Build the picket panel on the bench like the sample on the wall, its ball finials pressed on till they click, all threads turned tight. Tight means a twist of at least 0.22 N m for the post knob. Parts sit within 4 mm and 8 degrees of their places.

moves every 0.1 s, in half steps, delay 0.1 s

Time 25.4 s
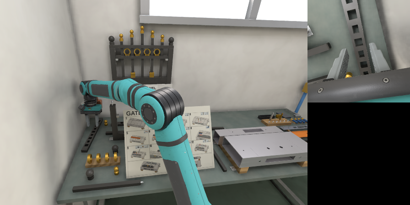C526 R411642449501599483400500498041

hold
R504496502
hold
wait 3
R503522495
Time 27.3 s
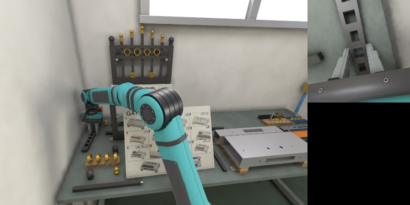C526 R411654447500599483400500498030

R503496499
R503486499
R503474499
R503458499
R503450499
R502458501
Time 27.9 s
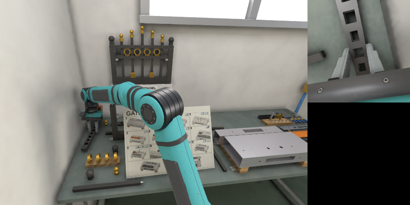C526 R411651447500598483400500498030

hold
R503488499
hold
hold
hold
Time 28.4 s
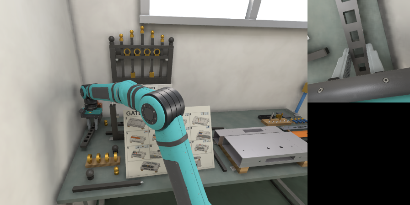C526 R411647447500598483400500498030

R508468497502510501500
R518438496504520500500
R537398494508536502500
R554372491510548503500
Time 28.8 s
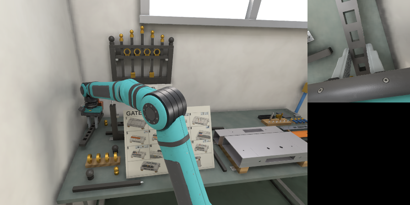C526 R412642446499599484400500504030

R568358490509556505500
R578350488504558505500
R581350492498558508500
R581350494491556509500
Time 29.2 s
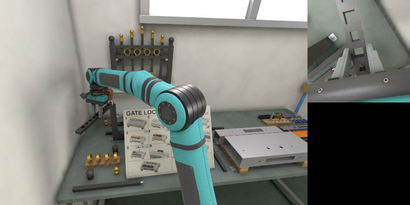C526 R423619445492599490406496534030

R585352501482554509500
R589358505473552509500
R608378508470552505500
R628398505474552502500
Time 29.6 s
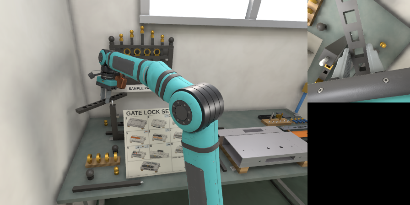C526 R436596445483597484421497562030

R649426498484552496500
R660448490495552493500
R666472486503554490500
R666492483508556488500
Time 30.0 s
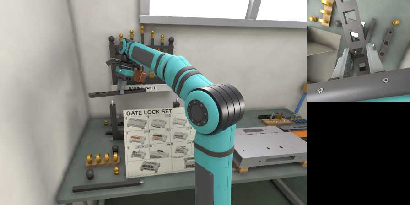C526 R459584445478596481443504582030

R657514483510558489500
R641534484512556490500
R606552487511548492500
R570560491507538495500
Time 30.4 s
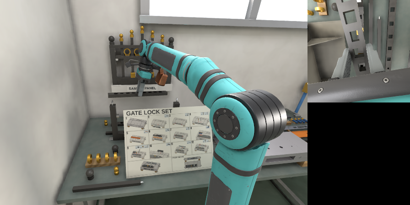C526 R484587442479597492472502596030

R537548494
R515526497501512498500
hold
hold
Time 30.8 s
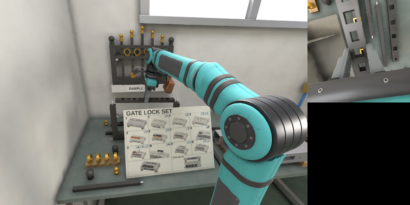C526 R491594442480598497486500599030

R501498498
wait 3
R499498497
hold
hold
R499508497
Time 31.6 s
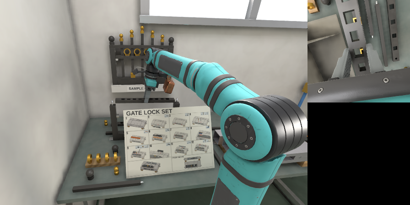C526 R490594442480598497486500599030

R497516496
R499522497
R501520498
R503520499
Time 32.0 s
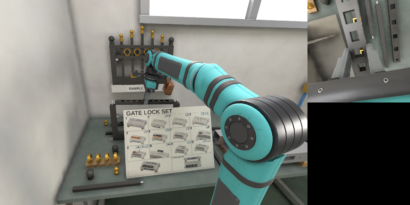C526 R490597441480598497486500599030

R503524499
R501542498501500498500
R499558497502500496500
R499564497503500495500
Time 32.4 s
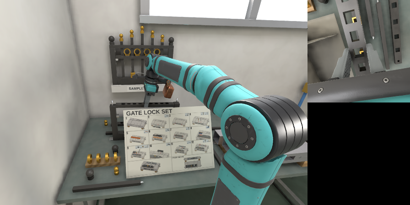C526 R490602442480598497486500599030

R499558497
R501542498
R501528498
hold
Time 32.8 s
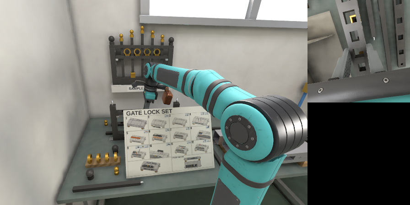C526 R490612442482598498486499599030

R501504498
hold
hold
R501502498500500500510
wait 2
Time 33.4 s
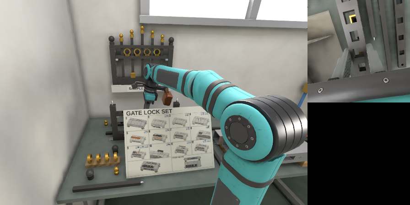C526 R490613442482598498486499599035

hold
R502484496500498500500
R502460496
R487438486504486502500
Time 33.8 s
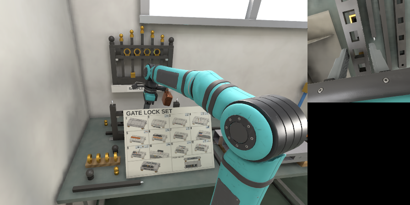C526 R490613442482598498486499599040

R459426470508468506500
R427424449512448508500
R402424432516436508500
R388434416520430506493
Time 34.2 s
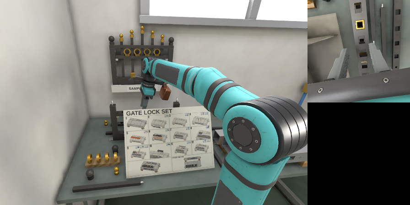C526 R485603438481598499472496596040

R381448403521428502500
R384474394521428497487
R389502387521428490500
R403532381518426487500
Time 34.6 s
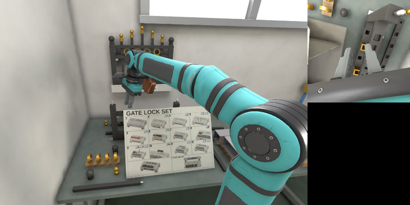C526 R467594424480598502438486577024

R420558379514424482500
R437582382508420479500
R453602391504418479500
R465618406501420480500
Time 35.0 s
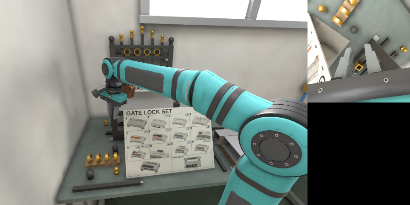C526 R452601405488599504410487543024

R476630425499424484500
R487626446497436487500
R494610468498448490500
R499578484500466496500
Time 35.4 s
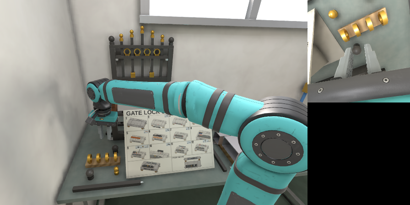C526 R447621392497600501400497501024

R502544492
hold
hold
hold
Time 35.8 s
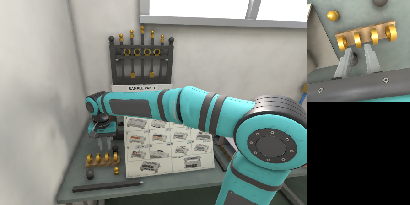C526 R447632390500600501401500486024

hold
hold
hold
R502496501
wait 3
R503524499
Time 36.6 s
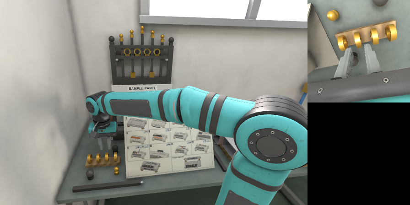C526 R447632390499600501401499486024

R503546499
R503562499498500499500
R503556499
R503544499
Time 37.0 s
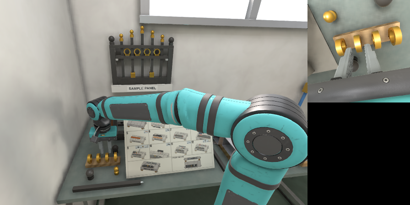C526 R447639390500600500401500486024

R503528499
R503516499
hold
hold
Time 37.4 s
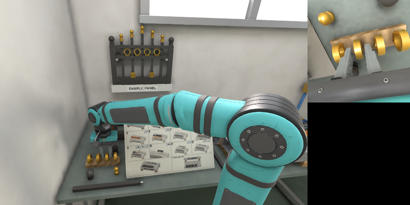C526 R447644390500600500401500486024

hold
R501498498500500500476
hold
hold
hold
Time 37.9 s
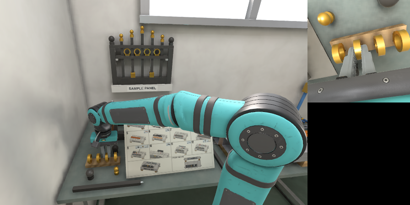C526 R447644390500600500401500486011

R503492499
R503482499
R503466499
R503454499
R503456499
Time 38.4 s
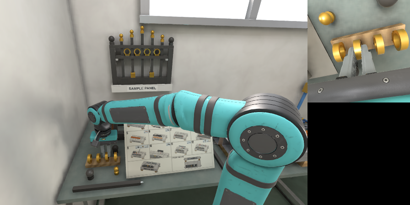C526 R447642390500600500401500486012

R503470499
hold
hold
hold
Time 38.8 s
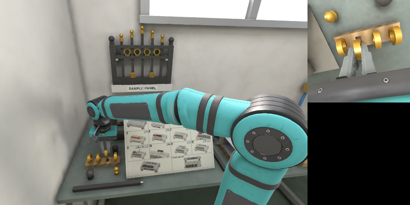C526 R447637390500600500401500486012

R502474501502482501500
R502446505504464500500
R504408518507440499500
R507380530512426499500
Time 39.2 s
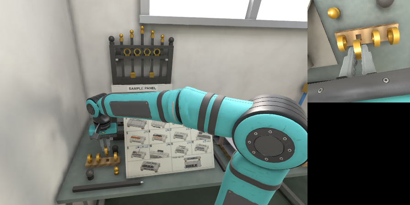C526 R447632391500600501403500475012

R511362553513416497500
R517354572515410497500
R527366592511408497500
R539386609506408496500
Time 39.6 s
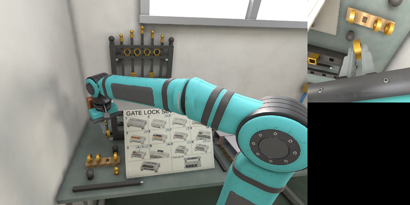C526 R448611399499600508425505434012

R555420622503408495500
R566450630503408495500
R577472631506408492500
R578480625509412491500
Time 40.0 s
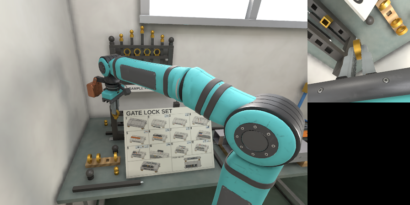C526 R457598419497600509468507406012

R566486603510424489500
R554490579510440489500
R535494547508462493500
R518496522
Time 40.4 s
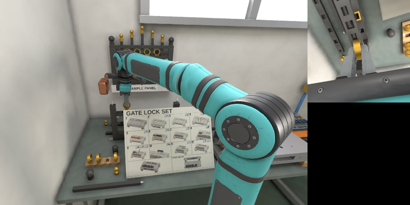C526 R467596436498599513509513401012

hold
hold
hold
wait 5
R501512498
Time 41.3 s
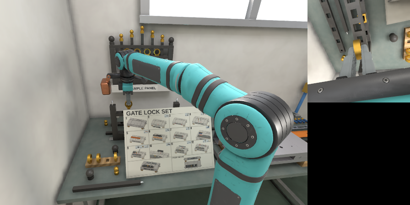C526 R468596438498599514514514402012

R500524500499502502500
R500528500
R500522500
R503512495
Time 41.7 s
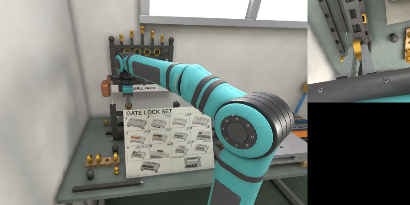C526 R468599438497599514513514402012

R502506492
R502502492498500499500
R500504496496500500500
R500506500489500499500
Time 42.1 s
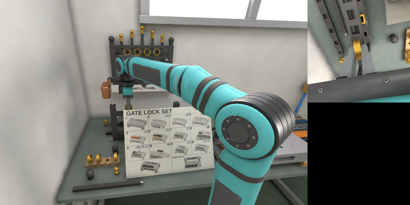C526 R468601437497599513513514402012

R500508504482500500500
R501510507479500498500
R500510509481500497500
R500506504487500498500
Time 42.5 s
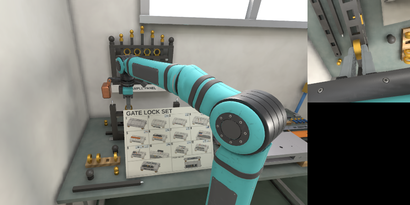C526 R468603438498600506514506401012

hold
hold
hold
R501500498500500500510
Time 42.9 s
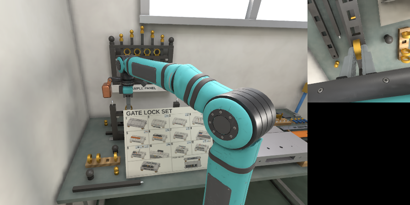C526 R468603438499600500513500401012

hold
hold
hold
R502492496
R501470498
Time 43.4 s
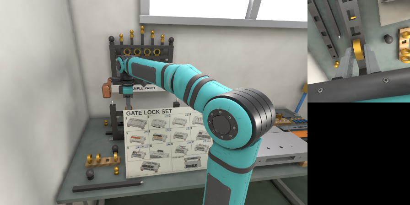C526 R468604438499600500513500401022

R500446496500506500500
R497438489500526500500
R487446478502550501500
R471474451502570501500
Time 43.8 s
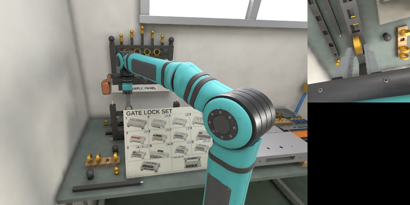C526 R468598438499600500510500400022

R454500427503580504500
R440532402502586501500
R431556389500588500503
R429576383498588499500
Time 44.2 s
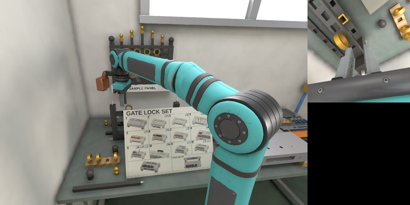C526 R461596428499600501469501405022

R430588386498588499500
R434596388498588499500
R436600391498586499500
R442602394497584501500
